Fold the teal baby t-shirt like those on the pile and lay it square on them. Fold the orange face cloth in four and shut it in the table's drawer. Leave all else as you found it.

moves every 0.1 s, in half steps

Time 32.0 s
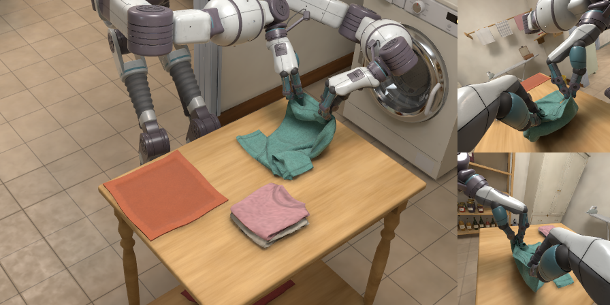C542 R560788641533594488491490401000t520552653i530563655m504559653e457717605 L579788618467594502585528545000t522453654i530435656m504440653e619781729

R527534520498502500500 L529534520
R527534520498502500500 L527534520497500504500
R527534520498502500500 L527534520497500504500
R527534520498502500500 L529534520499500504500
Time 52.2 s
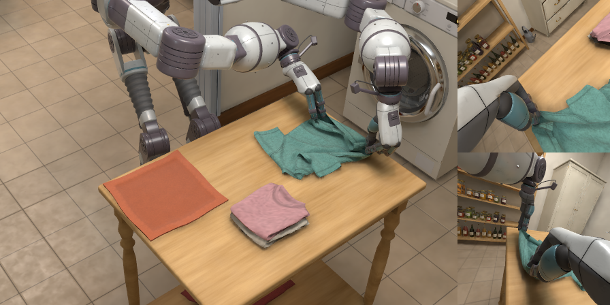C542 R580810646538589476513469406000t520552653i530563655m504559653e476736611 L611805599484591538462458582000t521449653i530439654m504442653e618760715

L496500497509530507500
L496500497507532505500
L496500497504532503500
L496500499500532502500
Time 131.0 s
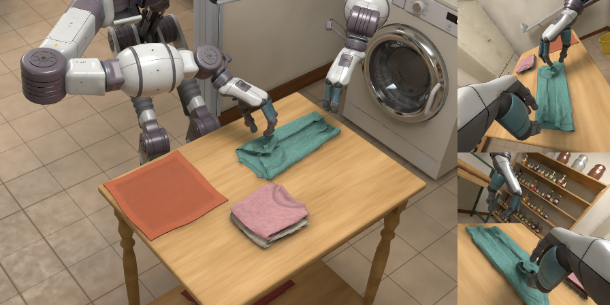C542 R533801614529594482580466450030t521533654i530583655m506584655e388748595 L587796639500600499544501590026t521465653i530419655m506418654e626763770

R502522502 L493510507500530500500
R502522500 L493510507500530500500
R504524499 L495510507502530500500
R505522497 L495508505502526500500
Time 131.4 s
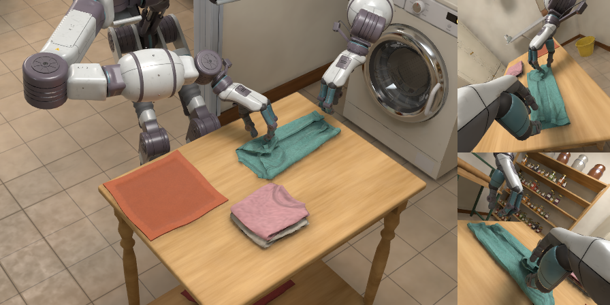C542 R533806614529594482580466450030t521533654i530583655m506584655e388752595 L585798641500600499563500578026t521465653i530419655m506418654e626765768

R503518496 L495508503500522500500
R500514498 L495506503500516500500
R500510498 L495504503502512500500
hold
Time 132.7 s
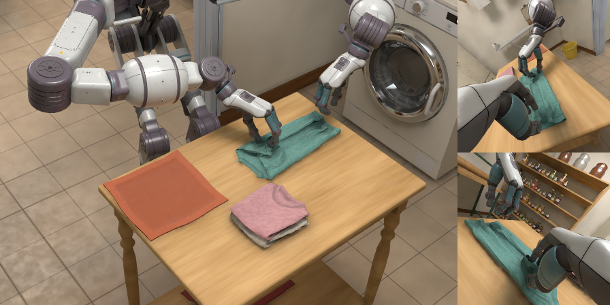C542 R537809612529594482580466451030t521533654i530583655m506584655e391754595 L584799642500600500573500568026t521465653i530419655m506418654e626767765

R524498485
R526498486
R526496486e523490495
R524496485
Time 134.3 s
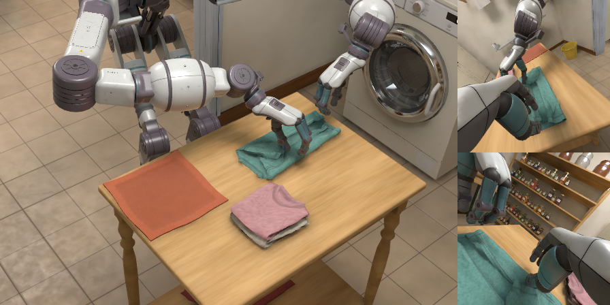C542 R557805600529594482580466450030t521533654i530583655m506584655e408751593 L584799642500600500573500568026t521465653i530419655m506418654e626767765

R511472494
R507470495e504472499
R505470497e504472501 Le502494502
R502476498e502482500
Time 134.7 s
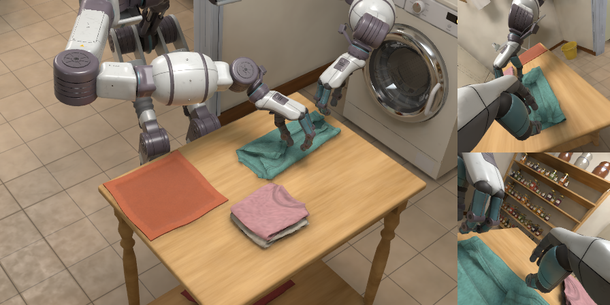C542 R558799599529594483580466451030t521533654i530583655m506584655e409746593 L584799642500600500573500568026t521465653i530419655m506418654e626767765

R502484498
R500494498
hold
R500500500
hold
R498500500 Lt500502500i500498500m500498500
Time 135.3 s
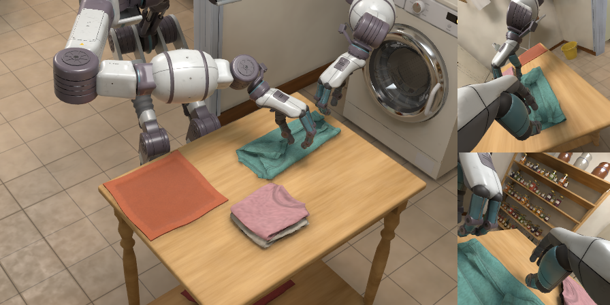C542 R558798599529594483580466450030t521533654i530583655m506584655e409745593 L584799642500600500573500568026t521465653i530419655m506418654e626766765

R490498499500504502500
R482496495502508502500 L500502500
R469492491504512503500 L500506502500502500500
R457490488503516505500 L498508502
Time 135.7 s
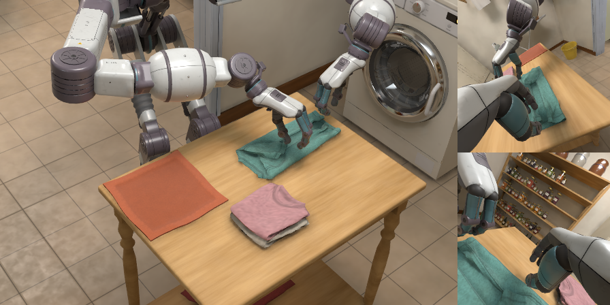C542 R555797598527595482578468446030t521533654i530583655m506584655e407744593 L585800642500600500574500568030t521467653i530417655m506417655e626767766

R445488486505520507500 L498508502500504500500
R438486485507524507500 L498510500500504500500
R434486484507526507500 L500512500500504500500
R434488484507526509500e469474506 L498512502500504500500
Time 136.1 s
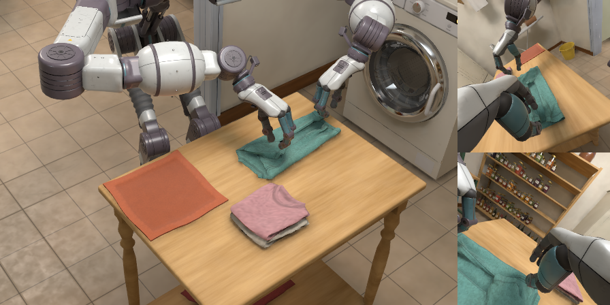C542 R542794595520596483569473433030t521533654i530583655m506584655e400742593 L584802642500600500575500566030t521467653i530417655m506417655e626767765

R434488484507526509500 L498512502500504500500
R434486484507526509500 L498512502500504500500
R432490484507526509500 L498516502500504500500
R434490482507526509500 L498514500500504500500
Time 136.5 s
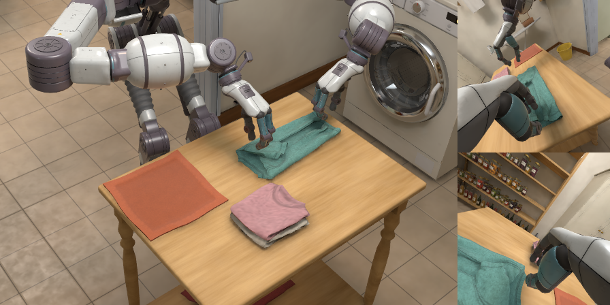C542 R527792592512598485556480420030t521533654i530583655m506584655e392738595 L584805643500600500577500564030t521467653i530417655m506417655e625768766

R434490484509526507500 L500514500500504500500
R433490486509526507500 L500514500
R432490484509528507500e464480509 L498514502498502502500
R431492486509528505500 L498516502
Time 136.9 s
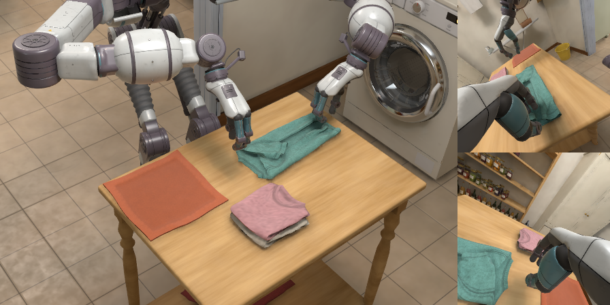C542 R512790589505599490540488409030t521533654i530583655m506584655e385735597 L583808643499600499579501562030t521467653i530417655m506417655e625769766

R433492486511528506500 L500516502497500504500
R433494486511528506500 L500516500
R441492487509524505500 L500514500498500502500
R449496491508520503500 L500514500498500502500
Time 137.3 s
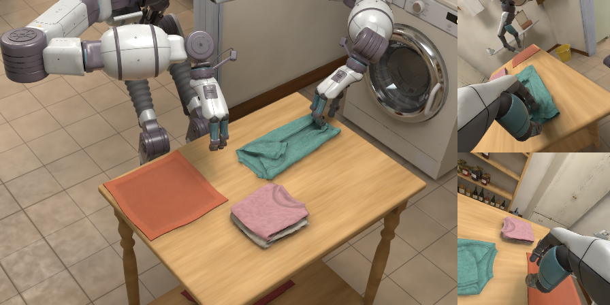C542 R498788587501600496522496403030t521533654i530583655m506584655e377734599 L583811643497600497579504562030t521467653i530417655m506417655e625770767

R463496493506516503500 L500510502
R475498494504510503500 L500506502500500502500
R490498497502504502500
hold
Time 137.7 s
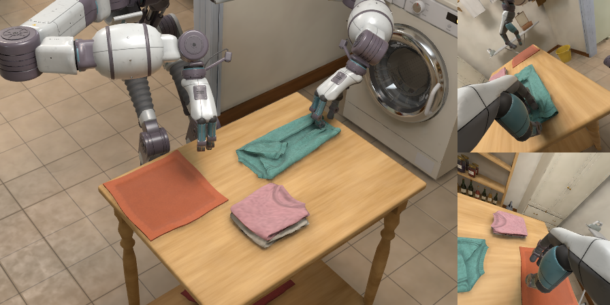C542 R492788586500600499515499401030t521533654i530583655m506584655e373734600 L583813643496600497579505562030t521467653i530417655m506417655e625770768

hold
R500500500
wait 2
L500504500
L500506498
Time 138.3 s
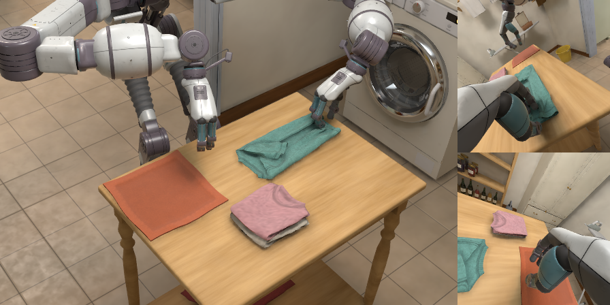C542 R492788586500600499515500401030t521533654i530583655m506584655e373734600 L583813643496600497579505562030t521467653i530417655m506417655e625770768

L500506500
L500506500
L500506500
L500506500
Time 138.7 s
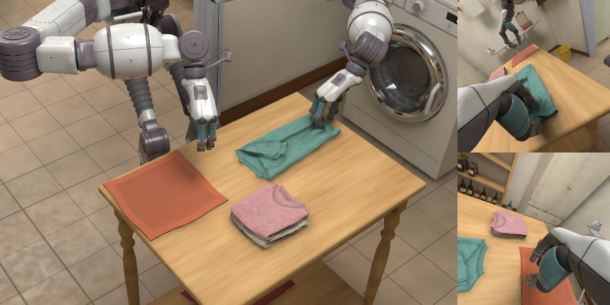C542 R492788586500600499515499401030t521533654i530583655m506584655e373734600 L583814643496600497579505562030t521467653i530417655m506417654e624771768

L500506500
hold
hold
L500502500t500499500i500502500m500501500
Lt500495500i500505500m500504500
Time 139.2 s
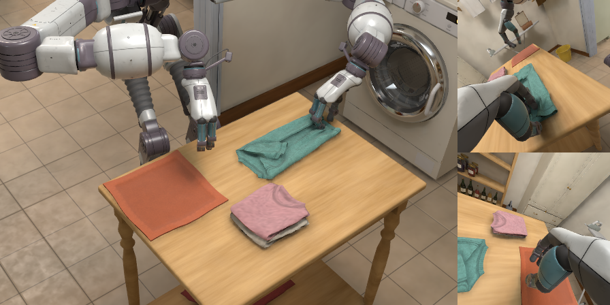C542 R492788586500600499515499401030t521533654i530583655m506584655e373734600 L583815643496600497579505562030t521467653i530417655m506417654e624771768

Li500506500
Lt500495500i500506499m500504500
Lt500496500i500506499m500504500
Lt500496500i500505500m500504500
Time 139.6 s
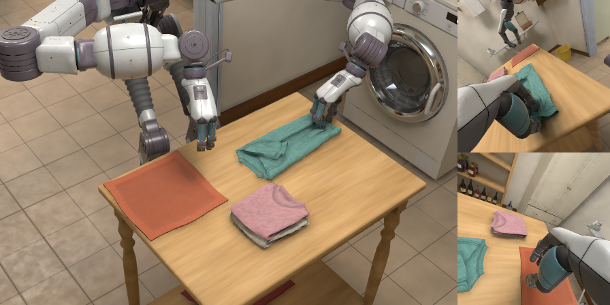C542 R492788586500600499515499401030t521533654i530583655m506584655e373734600 L583815643496600497579505562018t521462653i530424654m506422654e624771768

L500504500t500496500m500504500
Lt500496500i500504500m500504500
L500506500t500496500i500505500m500504501
Lt500496500i500505500m500504501
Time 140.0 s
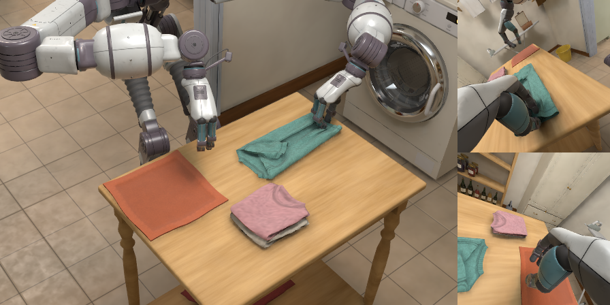C542 R492788586500600499515499401030t521533654i530583655m506584655e373734600 L583815643496600497579505562009t522457653i530429655m506426654e624771768

L502504500t500496500i500505500m500504501
Lt500495500i500506500m500498500
L502506500t500495500i500506500
Lt500495500i500506499
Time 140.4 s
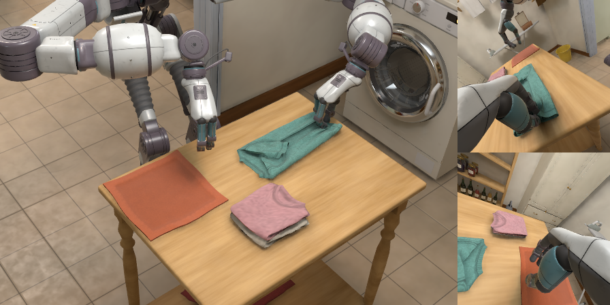C542 R492788586500600499515499401030t521533654i530583655m506584655e373734600 L583815643496600497579505562001t522453654i530435655m506427654e624771768

Lt500495500
Lt500494500
Lt501488496i499510497m500502500
Lt503474489i498519492m500507498
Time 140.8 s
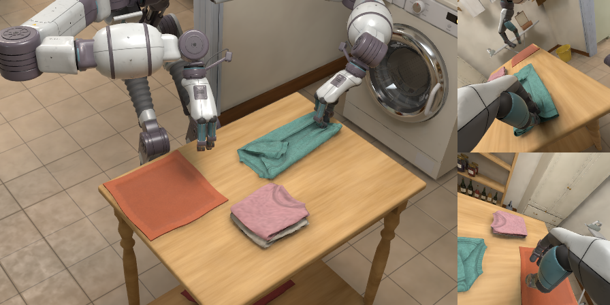C542 R492788586500600499515499401030t521533654i530583655m506584655e373734600 L583815643496600497579505562000t521450654i531436655m506427654e624771768

Lt505462481i497528487m501512496
Lt506465482i497527487m501511496
L500506500
Lt507466483
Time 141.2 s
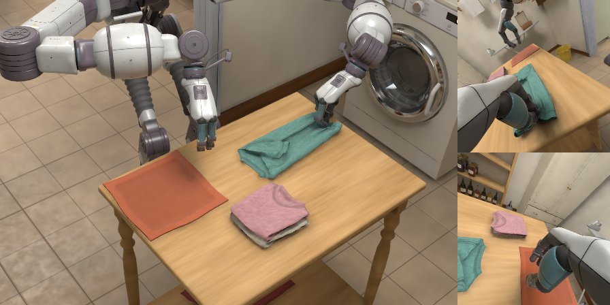C542 R492788586500600499515499401030t521533654i530583655m506584655e373734600 L583815643496600497579505562000t519446652i530439654m506431653e624771768

L502504500
hold
L502506500
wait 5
L500498500500500500500
L500492500
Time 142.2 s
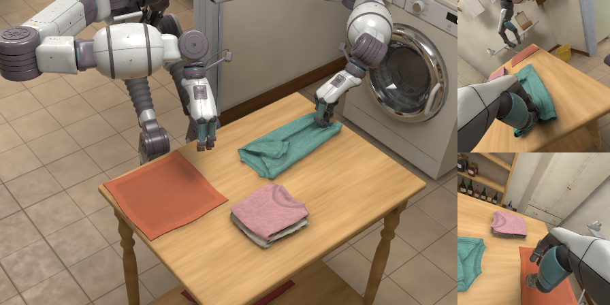C542 R492788586500600499515499401030t521533654i530583655m506584655e373734600 L583815643496600496579505562000t518446652i530439654m506431653e624771768

L500484498500500502500
L497476495497500504500
L495468495497500504500
L493462493497500504500
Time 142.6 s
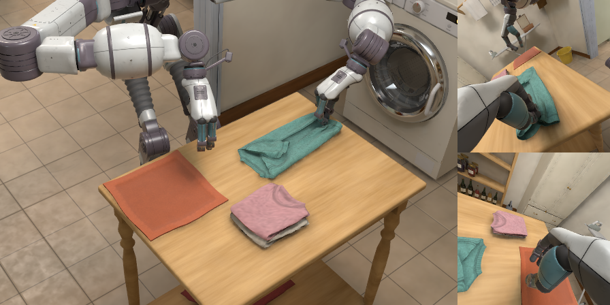C542 R492788586500600499515500401030t521533654i530583655m506584655e373734600 L582810642494600495578507562000t518446652i530439654m506431653e625770768

L491462491
L488464488
L484464486
L480464483
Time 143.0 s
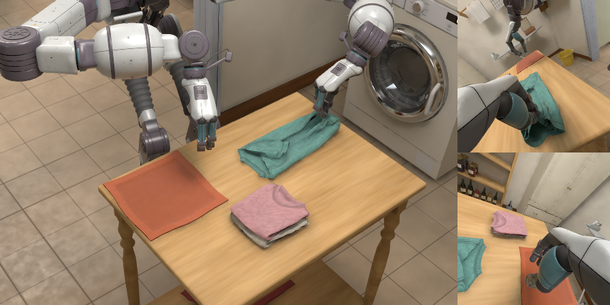C542 R492788586500600499515499401030t521533654i530583655m506584655e373734600 L580802640493600495578509561000t518446652i530439654m506431653e625770765

L480466483
L479466481e502492474
L477470478
L477474478
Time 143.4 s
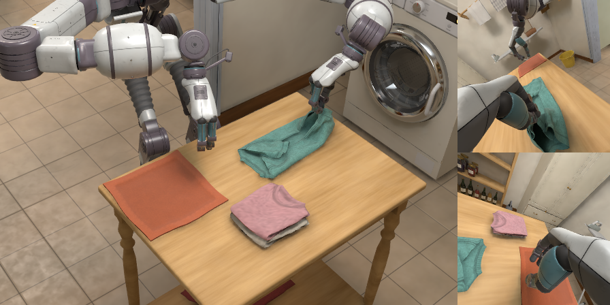C542 R492788586500600499515499401030t521533654i530583655m506584655e373734600 L575795636493600495578508561000t518446652i530439654m506431653e625769758

L477480478
L475480476503498496500
L473480476505498495500
L471480476505500495500
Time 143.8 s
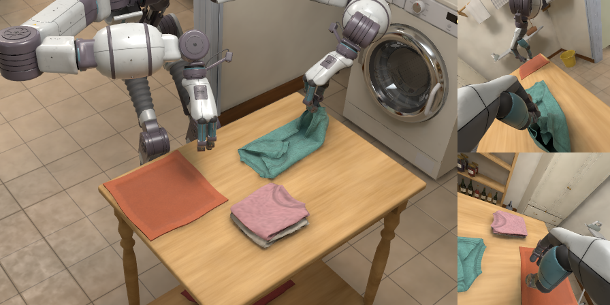C542 R492788586500600499515499401030t521533654i530583655m506584655e373734600 L570791631496600497578506562000t518446652i530439654m506431653e625769750

L469482473505500495500
L470484471505498495500
L468484471505498495500e495488449
L470488471503500492500
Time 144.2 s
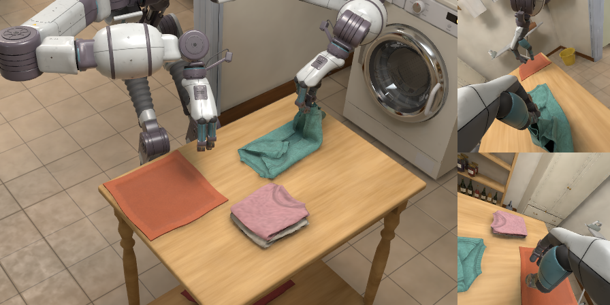C542 R492788586500600499515499401030t521533654i530583655m506584655e373734600 L564787625499600500578500563000t518446652i530439654m506431653e623767739

L468490471503500492500
L468494471505498495500
L470498471505498495500
L470502471505500493500
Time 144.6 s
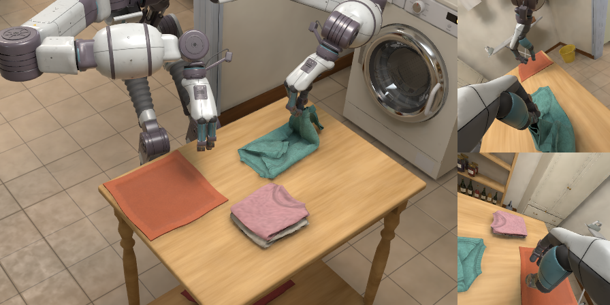C542 R492788586500600499515499401030t521533654i530583655m506584655e373734600 L557786620504600504577494563000t518446652i530440654m506431653e621766729

L468506473507500491500
L468508471507498491500
L468510471505498493500e483490451
L468514471505500493500e483490453
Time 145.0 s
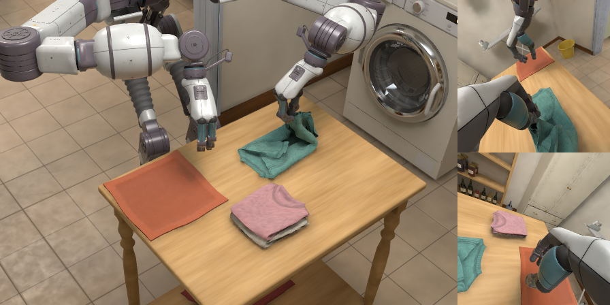C542 R492788586500600499515500401030t521533654i530583655m506584655e373734600 L551788614510599509576486564000t518446652i530440654m506431653e618765718

L469516473505500493500
L471518474507498491500
L471518476507498491500
L471518476507500491500
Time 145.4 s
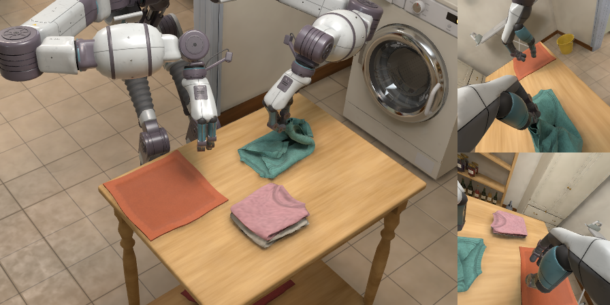C542 R492788586500600499515500401030t521533654i530583655m506584655e373734600 L545791609516598514575479563000t518446652i530440654m506431653e613764707

L475522476507498491500
L475526476507498491500
L477532478507498491500
L477532480507500491500
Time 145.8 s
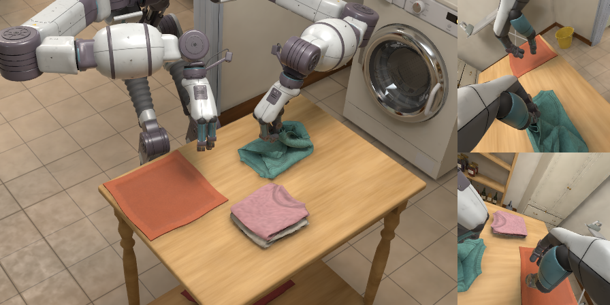C542 R492788586500600499515499401030t521533654i530583655m506584655e373734600 L540796604522595520572470563000t518446652i530440654m506431653e608764698

L479534481507500491500
L480532483505500491500
L484532486505500493500e482500473
L488526488505500495500e485498478
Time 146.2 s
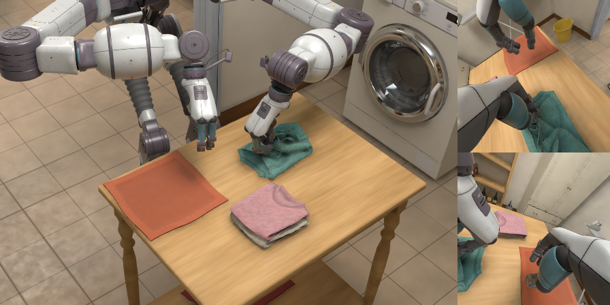C542 R492788586500600499515499401030t521533654i530583655m506584655e373734600 L536803601528593525570462561000t518446652i530440654m506431653e604765692

L491520493505500495500
L495512495
L498506498
hold
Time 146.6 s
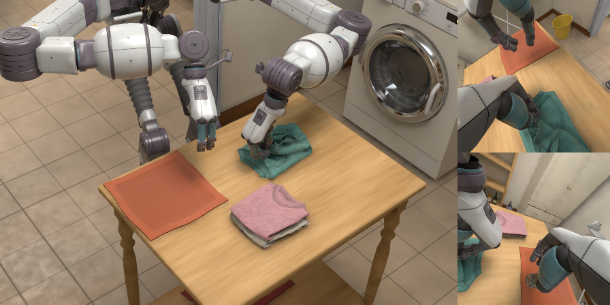C542 R492788586500600499515499401030t521533654i530583655m506584655e373734600 L535806599530591527569459560000t518446652i530440654m506431653e602765689

hold
hold
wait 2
R500500502500496500500 L500498500
R499500504500492500500 L502496500
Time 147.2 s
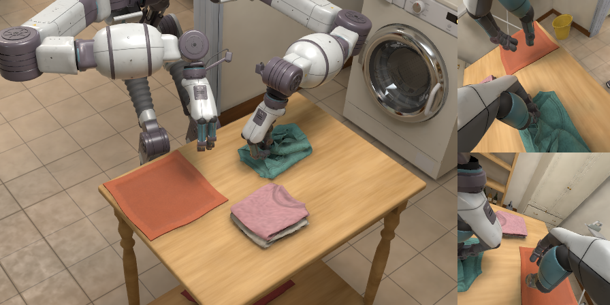C542 R492788586500600499516500401030t521533654i530583655m506584655e373734600 L535806599530591527569459560000t518446652i530440654m506431653e602765689

R499498506500486500500 L504492503498500502500
R501498508500480500500 L505488505
R502496512500474500500 L507484507497500504500
R504496515500470498500 L509480509495500503500
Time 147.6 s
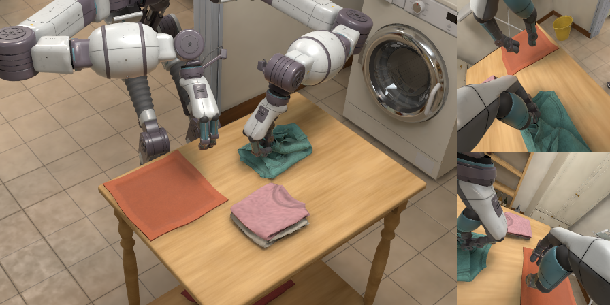C542 R493787587499600499529499404030t521533654i530583655m506584655e370735601 L536804600529592525569461561000t518446652i530440654m506431653e603764691

R504498517502468498500 L510478512495500503500
R504498517502468500500 L512478512497500504500
R506498517500468500500 L514478512497500506500
R507498519500468498500 L514478512497500506500
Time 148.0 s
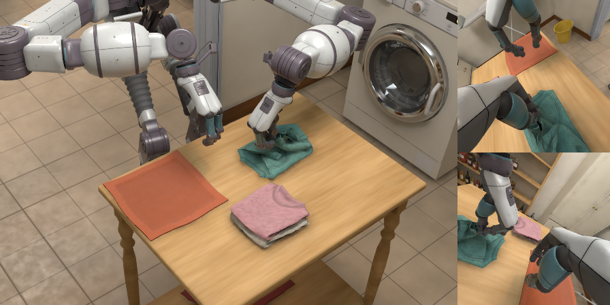C542 R494787591499600499551500414030t521533654i530583655m506584655e365736603 L538799603526594523571465562000t518446652i530440654m506431653e606764695

R509498522502468498500e478498509 L516474514495500505500
R509496523502468500500 L518472517495500505500
R510496526500468500500 L521470521495500505500
R512498526500468500500 L523472522495500505500
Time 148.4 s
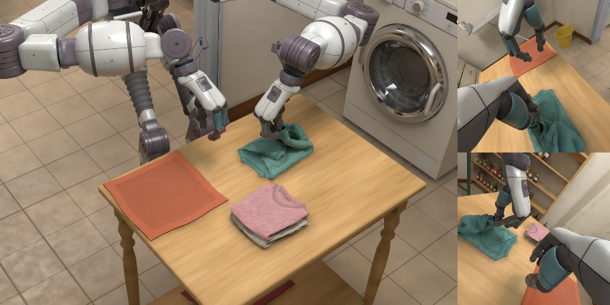C542 R496786596500600499570500428030t521533654i530583655m506584655e362736605 L542794606523596519572470563000t518446652i530440654m506431653e610763701

R512496526502468498500 L525472522495500505500
R514496526502468498500 L527472522497500506500
R516498529500468500500 L527476524495500507500
R518498529500470500500 L527478526495500507500e522494544
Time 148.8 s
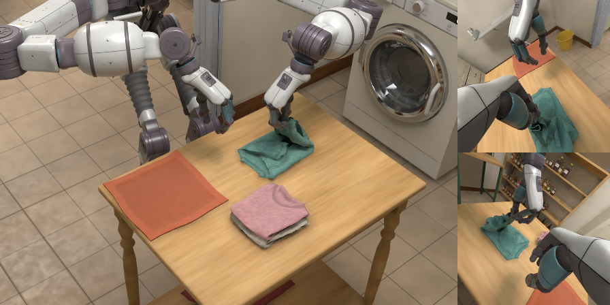C542 R499785602500600499585500447030t521533654i530583655m506584655e362736605 L547788610518597515573476564000t518446652i530440654m506431653e614762708

R520496529502470500500 L530480529495500507500
R520496529502468500500 L532480529493500507500
R524496530502468500500e513498492 L534484529493500507500
R526496530500468500500e522494491 L536484531495500507500
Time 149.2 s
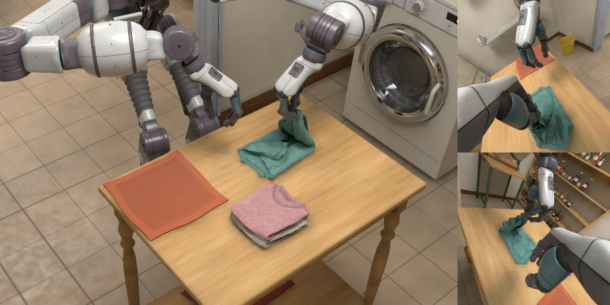C542 R503785608500600500595500468030t521533654i530583655m506584655e364737603 L553784616513599510574483565000t518446652i530440654m506431653e619762719

R524498528500472500500e522496491 L534486529495500507500
R521498525502476498500 L529490524495500507500
R514500518502484500500 L521496519
R510498512500488500500 L514496512498500502500
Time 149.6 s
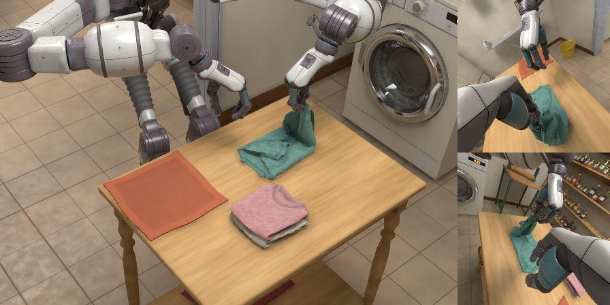C542 R508784613500600500599500485030t521533654i530583655m506584655e369736602 L559782622509599507575489565000t518446652i530440654m506431653e622763728

L507498507
hold
hold
hold
hold
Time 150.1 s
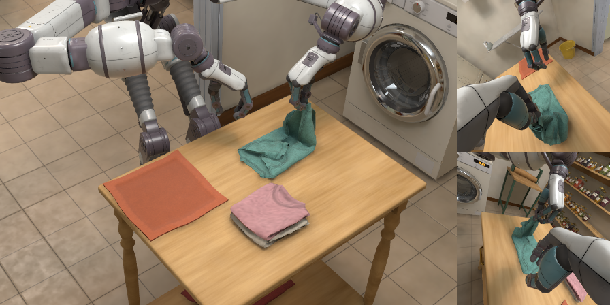C542 R508784614500600500599500488030t521533654i530583655m506584655e369736601 L560782622508599507575489565000t518446652i530440654m506431653e622763729

hold
hold
R500500502e502510498 L506502503e504512503
R502500502 L511504508500500502500
R503502505502498500500 L518506515
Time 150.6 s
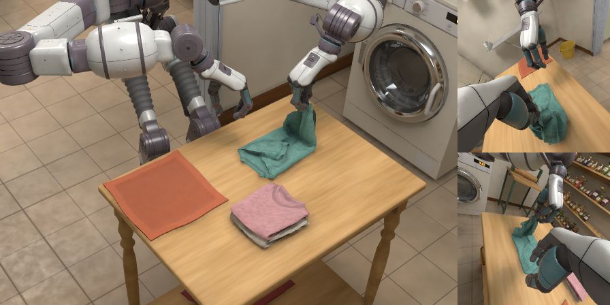C542 R509784614500600500599500488030t521533654i530583655m506584655e369738601 L562782623508599507575490565000t518446652i530440654m506431653e622765730

R507498505 L525504520498498502500
R507502509500498500500 L528514528497498504500
R509500509500496500500 L532518531
R509500509 L534520529499500504500
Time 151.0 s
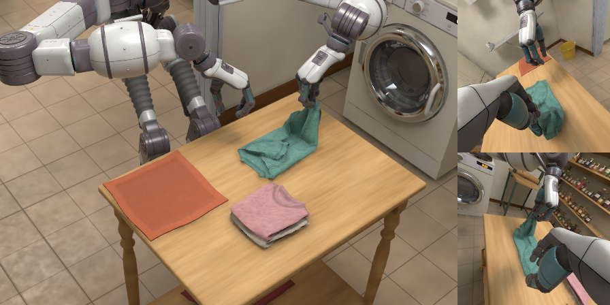C542 R510784616500600500600500490030t521533654i530583655m506584655e371738601 L568785629506600505575492566000t518446652i530440654m506431653e624766739

R511500510500498500500 L532522527497500504500
R510500512500496500500 L531524525497500504500
R510500512 L529526526
R510500512500496500500 L527530524498500502500
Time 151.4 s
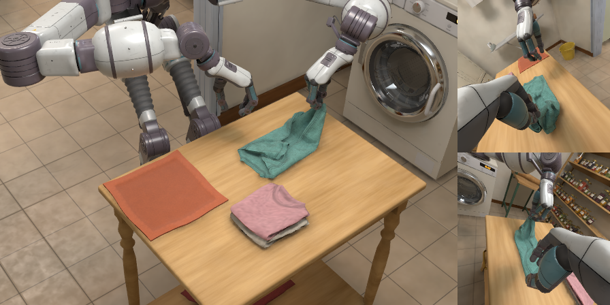C542 R512784618500600500600500492030t521533654i530583655m506584655e374738600 L574790634503600504575495566000t518446652i530440654m506431653e625767749

R510500512500496500500 L525534524497500504500e503500547
R512500514500496500500 L525536522497500504500
R514500514500496500500 L523538522497500504500
R514500514500496500500 L521540521
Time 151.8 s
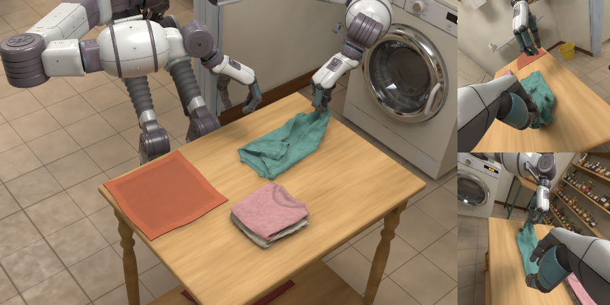C542 R515784621500600500600500495030t521533654i530583655m506584655e377738599 L579798639501600502575498566000t518446652i530440654m506431653e626768758

R516500516500496500500 L521540519498500502500
R519500519500496500500e523494493 L522540517498500502500
R521500521500496500500e525490494 L520540517
R523500522500496500500 L516536514
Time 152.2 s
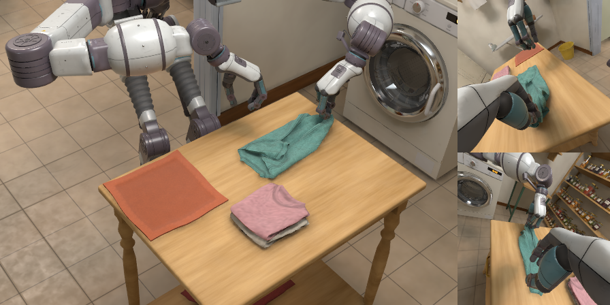C542 R519784625500600500600500498030t521533654i530583655m506584655e382737597 L583807643500600501575500566000t518446652i530440654m506431653e625770765

R521500521500496500500 L512532512
R516502514 L509524507
R511500510 L505516505
R505500505 L502508502
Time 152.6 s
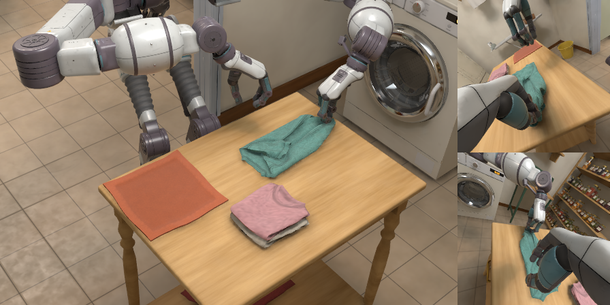C542 R522784628500600500600500500030t521533654i530583655m506584655e386736596 L585811644500600501575500566000t518446652i530440654m506431653e625770768

hold
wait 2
Lt508470485i498520490m500507496
L502498500t505490495i499504497m500498499
Lt504513500i500486501m500489501
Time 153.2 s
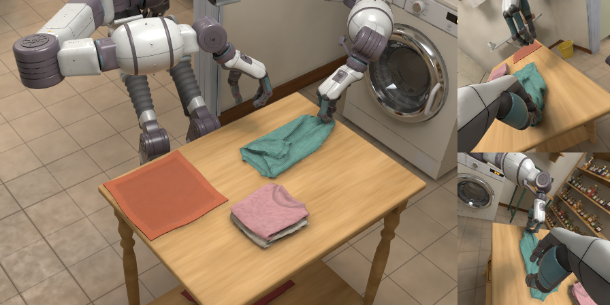C542 R522784628500600500600500499030t521533654i530583655m506584655e387736596 L585811644500600501575500566000t518445652i530438655m506430652e625770768

Lt503522502i500481501m500486502
R500500500500498500500 Lt504524502m500487502
Lt501514501i500488500m500494501
Lt500504500m500499500
